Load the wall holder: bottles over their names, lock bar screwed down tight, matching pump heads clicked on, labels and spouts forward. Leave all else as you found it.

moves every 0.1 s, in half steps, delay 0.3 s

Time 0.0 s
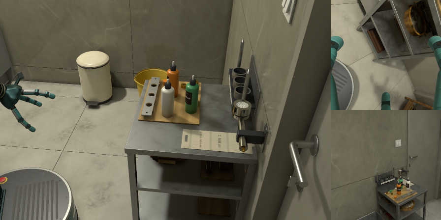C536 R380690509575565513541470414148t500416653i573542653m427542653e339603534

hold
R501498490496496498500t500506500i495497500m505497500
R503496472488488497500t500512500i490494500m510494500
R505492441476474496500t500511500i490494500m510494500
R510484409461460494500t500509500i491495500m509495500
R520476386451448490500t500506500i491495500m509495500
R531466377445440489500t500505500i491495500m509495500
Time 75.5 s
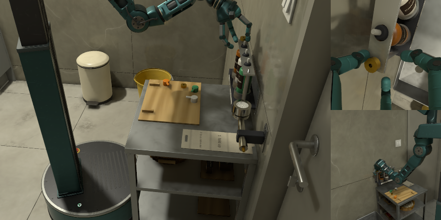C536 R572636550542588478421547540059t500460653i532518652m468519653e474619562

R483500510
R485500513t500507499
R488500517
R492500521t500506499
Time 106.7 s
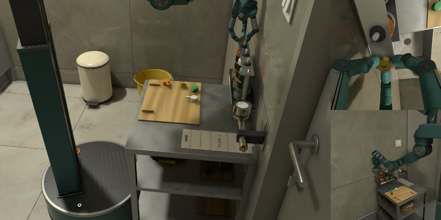C536 R577633550509600501435505576020t500480651i518510652m488507651e497595559

R498500496500570498500
R500500498500556496500
R504500498500534496500
hold
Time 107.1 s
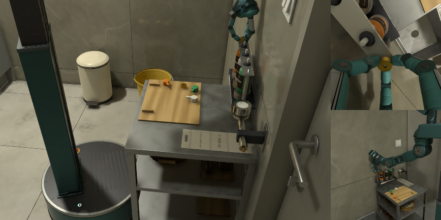C536 R578632549508600498468504595019t500480650i517510652m488507651e502587562

hold
Rt500523487i468482476m531482476
Rt500508496i488493494m512493494
R504498498t500499500i501500500m500500501
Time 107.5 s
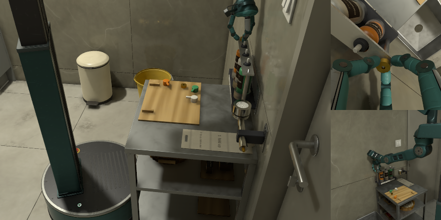C536 R577632549507600496490505599020t500481650i516509652m486508651e506579563

R502486498t500499500i501501500m499500500
R498476498499504494500
R484482503499502488500
R467496509501498484500i502501500m497502500
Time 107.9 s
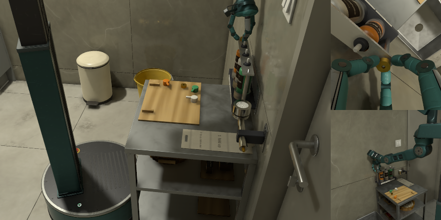C536 R577632550508600496491505600023t500478651i517510652m485509652e506579564

R459504512500496482500t500500501i502501500m496502500
R451512515500494478500t500499501i502501500
R441520515501492472500t500498501m497502500
R431526514501492470500t500498501m498501501
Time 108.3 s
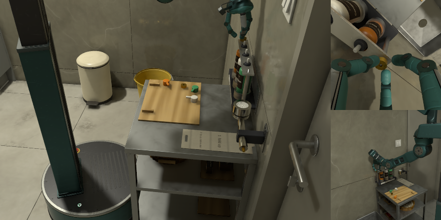C536 R573629550518598496492506599024t500479651i518510652m483510652e500590564

R423538509498488474500
R414558500494482480500
R411576492493480491500
R414584486492482503500
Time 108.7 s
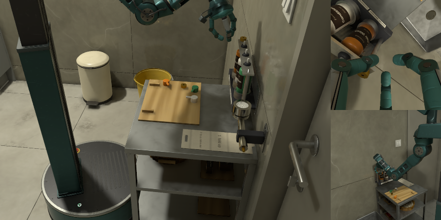C536 R561634554537593498487508599029t500477652i520511652m480512652e483612564

R420588479493484517500
R424590477496488526500
R428588479497490534500
R432584478497492538500
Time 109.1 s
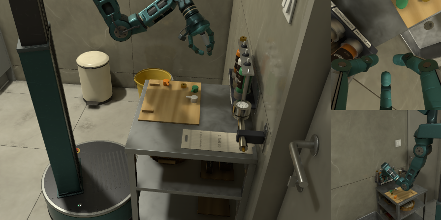C536 R542650552541591498474514596030t500477652i520511652m480512653e457628561

R444566483499494532500
R463544487498496522500
R481524494499498512500
R492510497
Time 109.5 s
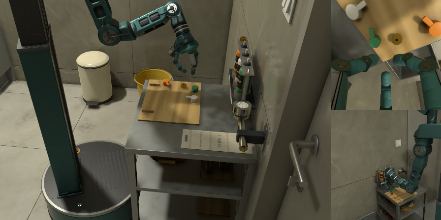C536 R525669547517599499464507593030t500477652i520511652m480512653e447631559

R498502500500500502500
hold
hold
hold
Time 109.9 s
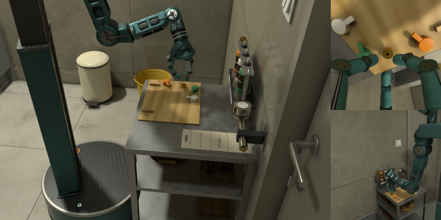C536 R521674546509600499463505593030t500477652i520511652m480512653e445632558

hold
R502498498
hold
hold
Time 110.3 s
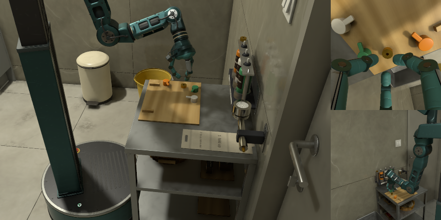C536 R521674546509600499463505593030t500477652i520511652m480512653e445632558

hold
R500516500500502500500t500497500i503502500m498501500
R498532500
R498542500m498501500
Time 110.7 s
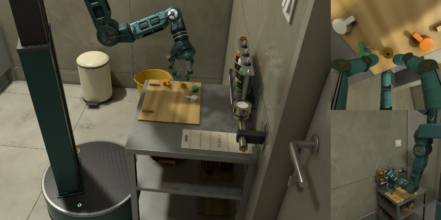C536 R522673546509600499463505593030t500477652i520511652m480512653e446632558

R498542500
R498534500
R500524500
R500512500
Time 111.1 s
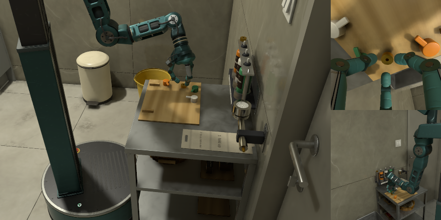C536 R522680546509600499463505593035t500474652i522513652m478513653e445632558

R500504500
hold
hold
Rt500502500i499499501m503498500
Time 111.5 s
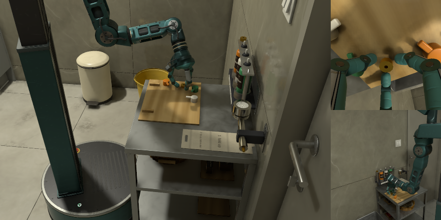C536 R521685546509600499463505593035t500474652i522513652m478513653e444632558

Rt500505500i497498501m505497500
hold
Rt500505500i496498500m505497500
Rt500505500i495497500m505497500
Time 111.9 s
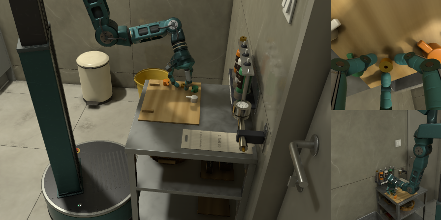C536 R521685546509600499463505593034t500475652i522513652m479512653e444632558

Rm505497499
Rt500505500i496498500m505497499
Rt500505498i493496497m508495496
Rt500511494i486492492m515491491
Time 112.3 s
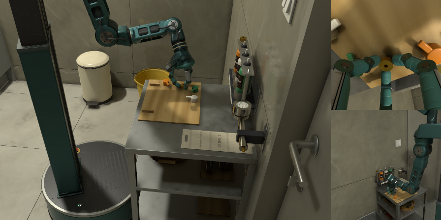C536 R521685546509600499463504593022t500481652i518510652m484509653e444632558

Rt500516491i480488487m521488486
R500498500i481489488m520488487
R500482500m519489488
R502464498
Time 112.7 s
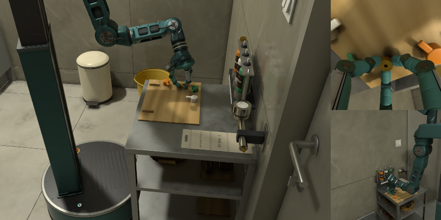C536 R521685546509600499463504593019t500482652i516509652m486508652e444632558

R510442483497500494500
R521426464495500486500
R531418447494500478500
R538416434492500475500
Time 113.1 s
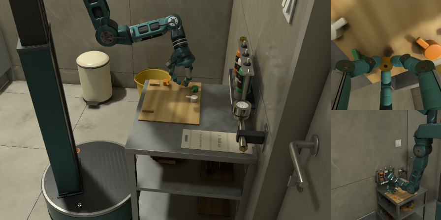C536 R522681546509600499463505593018t500482652i516509651m486508652e444632558

R542416430492502477500
R544418430492502481500
R546422428495500486500
R549424425495500492500
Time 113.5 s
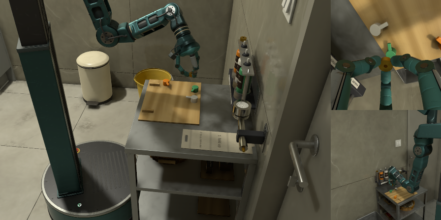C536 R529662533525597493465516592018t500482652i516509651m486508652e446632556

R553424425
R558428426498500504500
R563436426501500510500
R572444427505500516500i483489490
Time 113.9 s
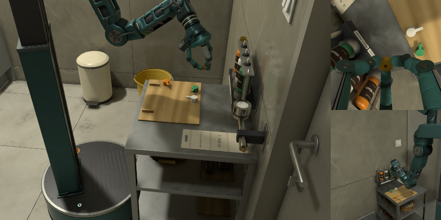C536 R540644517533594490467522592018t500482652i516509651m486508652e456628551

R576454431508500519500
R577460437508500521500
R571468445506500520500
R562474452506500518500i483489490m518488489
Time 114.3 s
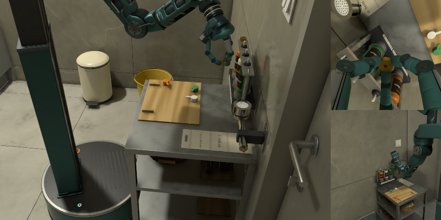C536 R554631501525597493465516592018t500482652i516509651m486508652e477615541

R543488470503500512500
R527504485503500506500
R514512497i483489490m518488489
Ri483489490m518488489
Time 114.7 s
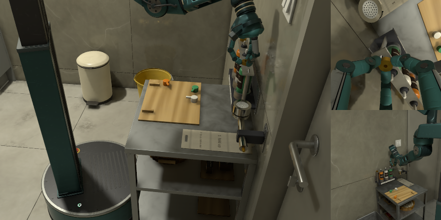C536 R568625489510600498463505593018t500482652i516509651m486508652e495591530

R502502502498500498500i483489490m518488489
Ri483489490m518488489
Ri483489490m518488489
R498504502i483488490m518488489
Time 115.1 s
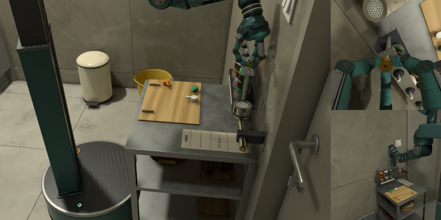C536 R570626488508600499463504593018t500482652i516509651m486508652e499583528

R498510504498500500500i483488490m518488489
R498514504i483488490m517488489
R500514502i483488490m517488489
R500514500i483488490m517488489
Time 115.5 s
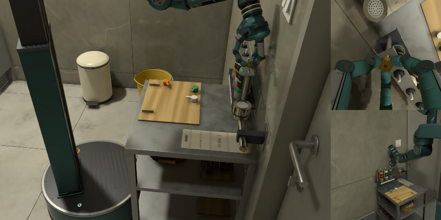C536 R570627488508600498463505593018t500482652i516509652m486508652e499584529

R500512500i483488489m517488489
R500508500i483488489m517488489
Ri483488489m517488489
Ri484488490m517488489
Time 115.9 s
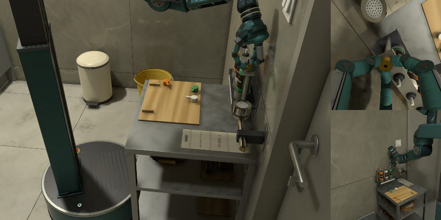C536 R570630489508600497463506593018t500482652i516509652m486508652e498585529

Ri484488490m517488489
Rt500516491i484488490m517488489
Ri484488490m517487489
R498500500i484488490m517487489
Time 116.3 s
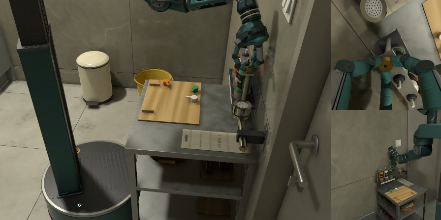C536 R570631489508600497463506593018t500482652i516509651m486508652e498586529

Rt500516492i484488490m517487489
Ri484488490m517487489
Ri484488490m517487489
Ri484488490m517487489
